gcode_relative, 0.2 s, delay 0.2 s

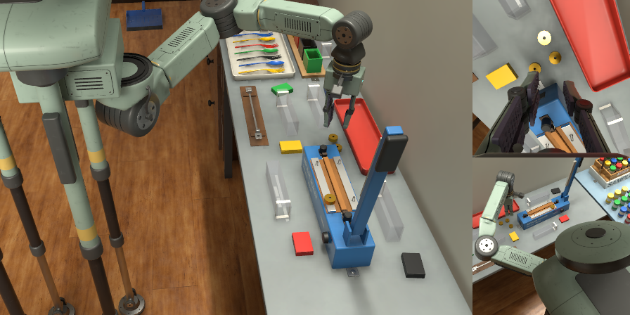R 735 20 118, 0 0 -100, 87 -49 0, 32. Base. Camera 354 -1019 921, 9 75 -66, 99 -11 1

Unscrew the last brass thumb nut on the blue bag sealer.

G91 G1 X-14.3 Y-44.5 Z4.0 A0.2 B-0.1 C-22.6 S32.0
